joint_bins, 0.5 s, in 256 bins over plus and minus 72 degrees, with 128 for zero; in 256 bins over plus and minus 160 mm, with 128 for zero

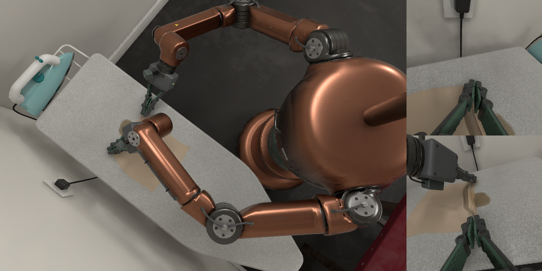R joints 36 49 -12 97 -102 60 -25, 684 -172 904, 54 62 -57, 75 -66 0, 2. L joints 93 22 -69 63 -140 76 74, 821 -43 906, 73 12 -67, 16 -99 0, 2. Torso joints 301. Camera 513 83 1990, -3 -12 -99, -99 13 1

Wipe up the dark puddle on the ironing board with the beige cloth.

134 129 129 109 135 132 113 1 128 120 127 113 122 105 116 0 128
